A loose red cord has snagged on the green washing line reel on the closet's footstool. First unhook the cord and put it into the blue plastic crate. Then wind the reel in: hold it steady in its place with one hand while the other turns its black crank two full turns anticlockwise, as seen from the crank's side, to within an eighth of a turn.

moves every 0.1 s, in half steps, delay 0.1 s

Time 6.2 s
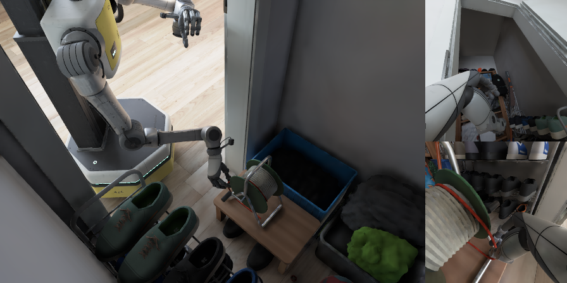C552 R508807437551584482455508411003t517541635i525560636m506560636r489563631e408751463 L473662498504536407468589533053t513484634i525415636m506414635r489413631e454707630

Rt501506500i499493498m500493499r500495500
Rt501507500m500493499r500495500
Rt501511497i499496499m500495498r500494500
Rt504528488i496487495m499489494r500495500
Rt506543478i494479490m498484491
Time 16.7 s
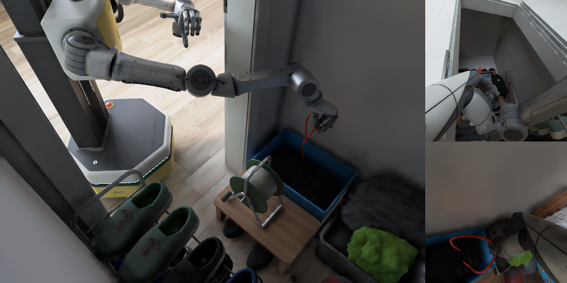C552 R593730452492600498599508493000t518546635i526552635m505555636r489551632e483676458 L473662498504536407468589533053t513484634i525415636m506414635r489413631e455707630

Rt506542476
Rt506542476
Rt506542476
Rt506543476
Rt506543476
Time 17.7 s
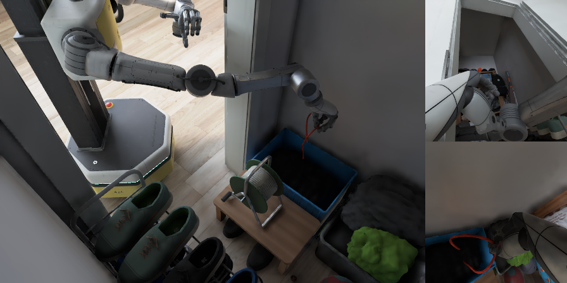C552 R593730452492600498599508493000t518546635i526552635m505555636r489551632e483676458 L473662498504536407468589533053t513484634i525415636m506414635r489413631e455707630

Rt506542476
Rt506542476
Rt506542476
Rt506543476
Rt506543476
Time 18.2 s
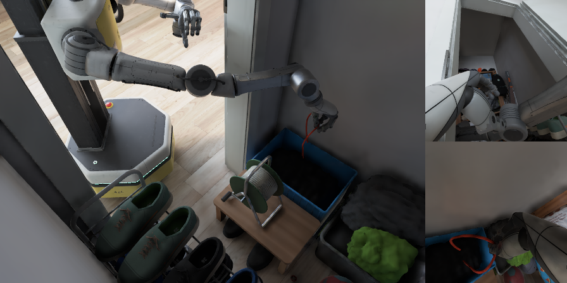C552 R593730452492600498599508493000t518546635i526552635m505555636r489551632e483676458 L473662498504536407468589533053t513484634i525415636m506414635r489413631e455707630

Rt506542476
Rt506542476
Rt506542476
Rt506542476
Rt506543476
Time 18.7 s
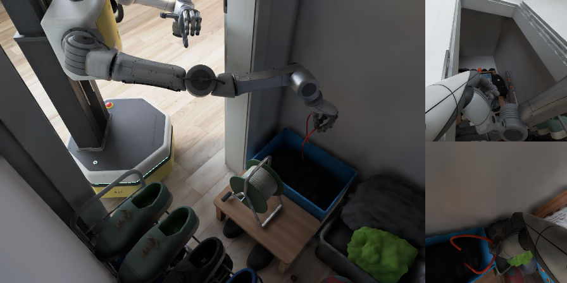C552 R593730452492600498599508493000t518546635i526552635m505555636r489551632e483676458 L473662498504536407468589533053t513484634i525415636m506414635r489413631e455707630

R494498500t506543476
R494502500t506542476 L498504501
R494510500t506542476e501512502 L498512501e500514500
R494518500t506542476e500524500 L498520501e500522500
R494528500t506542476e501532502 L500528500e502530499
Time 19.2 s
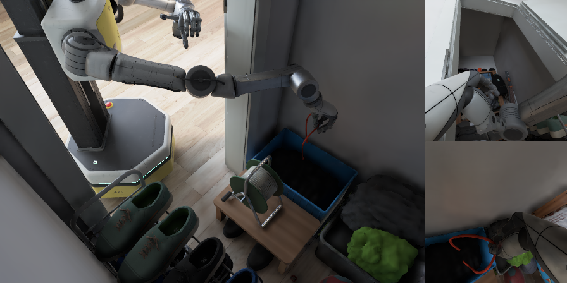C552 R593731452492600498599507493000t518546635i526552635m505555636r489551632e483677458 L473663498504536407469589533053t513484634i525415636m506414635r489413631e454708630

R496532501t506543476e503532507 L497534499e500536500
R494542502t506543476e501540508 L497544499e500546500
R494548500t506542476e502544510 L498550501e496552500
R494554500t506542476e501544515 L498556501e491556499
R494552500t506542476e502542512 L498552501e494554500
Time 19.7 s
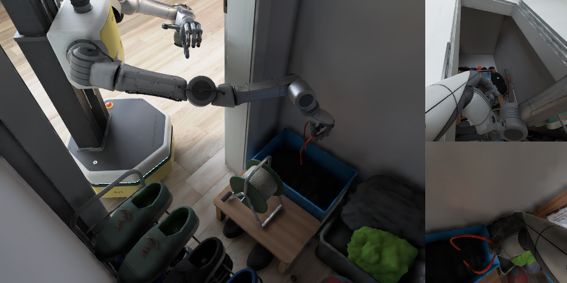C552 R593743452492600498599508493000t518546635i526552635m505555636r489551632e483688457 L473675498504536407468589533053t513484634i525415636m506414635r489413631e454718630

R496544501t506542476e501542508 L500546500e498548501
R496542501t506542476e502542506 L498544501e500546500
R494542500t506542476e501544504 L498544501e500546500
R494542500t506542476e500546504 L498544501e498546501
R494542500t506542476e500544506 L497544499e498546501
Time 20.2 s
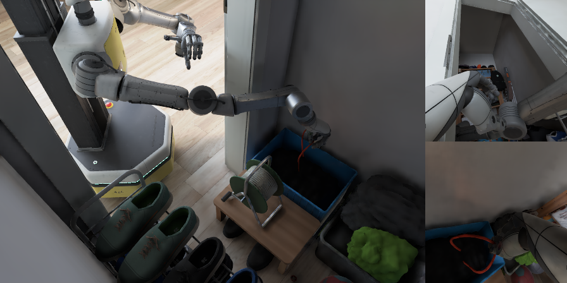C552 R593756452492600498599508493000t518546635i526552635m505555636r489551632e483699458 L473688498504536407468589533053t513484634i525415636m506414635r489413631e454731630

R494540500t506543476e500542506 L497542499e500544500
R494540500t506542476e500542506 L498544501e498546501
R496540501t506542476e502542506 L498542501e500544500
R496542501t506542476e502544506 L500544500e500546500
R496544500t506542476e500546504 L500544500e500546500
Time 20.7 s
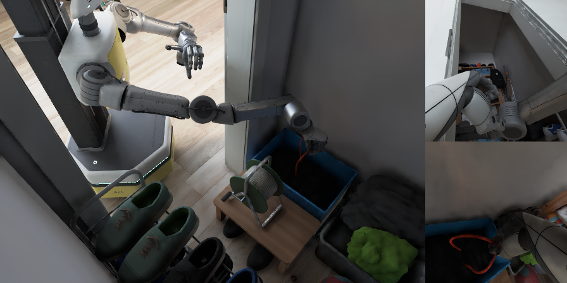C552 R593768452493600498599507493000t518546635i526552635m505555636r489551632e483711458 L473700498504536407468589533053t513484634i525415636m506414635r489413631e453743630

R494546500t506542476e500548504 L498546501e498548501
R494544500t506542476e500546506 L498546501e498548501
R494544502t506542476e500544506 L498546501e497548499
R496540501t506542476e501544504 L498542501e500544500
R496542500t506542476e500544506 L497544499e500546500
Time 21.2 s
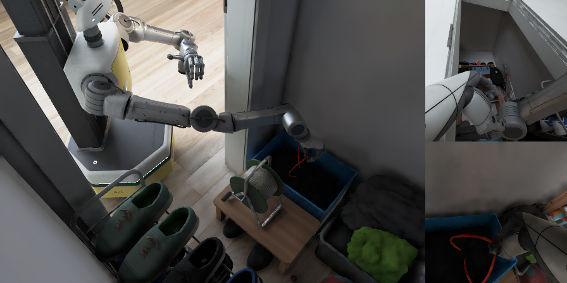C552 R593780452492600498599508493000t518546635i526552635m505555636r489551632e483723458 L473712498504536407468589533053t513484634i525415636m506414635r489413631e453755630

R496542500t506542476e500544506 L497544499e500546500
R496546501t506543476e500546506 L500546500e497550499
R496544500t506543476e500546504 L498544501e498548501
R496542500t506542476e500546504 L498544501e498548501
R494544500t506542476e500548504 L498544501e498546501
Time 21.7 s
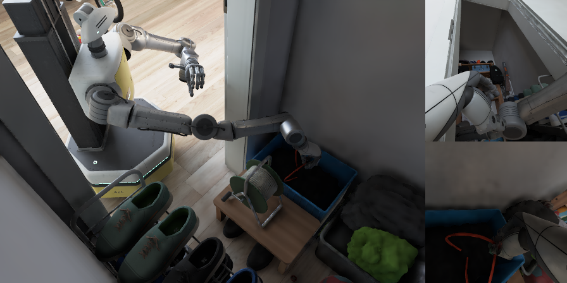C552 R593792452492600498599507493000t518546635i526552635m505555636r489551632e484735458 L473724498504536407468589533053t513484634i525415636m506414635r489413631e454767630

R496542501t506542476e500546504 L500544500e498546501
R496544501t506542476e500546504 L500546500e498546501
R496540501t506542476e501546502 L498542501e500546500
R496536500t506542476e499548498 L498536501e504542500
R496528500t506542476e499542498 L497528499e506534500
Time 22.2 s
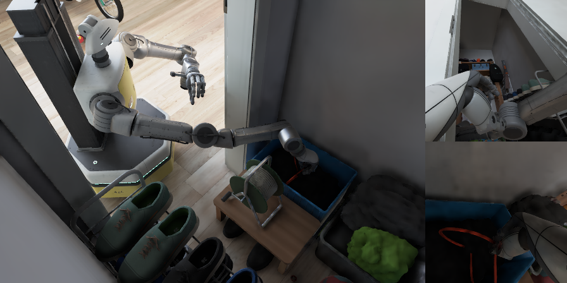C552 R593804452492600498599507493000t518546635i526552635m505555636r489551632e483747458 L473736498504536407468589533053t513484634i525415636m506414635r489413631e454779630

R496518500t506542476e501528502 L499522498e504524499
R496510501t506542476e500514504 L498512501e500514500
Rt506542476e500502504
Rt506542476
Rt506542476 L500500500
